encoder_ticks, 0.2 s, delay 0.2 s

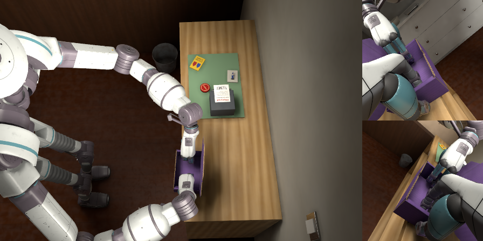R joints 48 39 -27 93 77 -79 -63, 677 -234 836, 10 0 -100, 9 100 1, 18, tips 21 41 153, 30 79 154, 6 79 154. L joints 67 23 -59 85 75 -67 -51, 689 -64 822, 9 -2 -100, 9 100 -1, 4, tips 21 -40 153, 30 -64 153, 6 -65 154. Torso joints 504. Base. Camera 687 -597 2393, -2 42 -91, 100 -2 -3
2589,2494,1741,3110,2925,1149,1331,18,21,41,153,30,79,154,6,79,154,2812,2309,1376,3020,2906,1285,1467,4,21,-40,153,30,-64,153,6,-65,154,504,0,0,2048

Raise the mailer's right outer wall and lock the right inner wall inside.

2550,2485,1806,3066,3040,1175,1240,0,23,62,146,30,65,149,6,70,151,2808,2308,1371,3008,2900,1289,1458,0,24,-65,145,29,-53,148,6,-58,151,503,0,0,2048
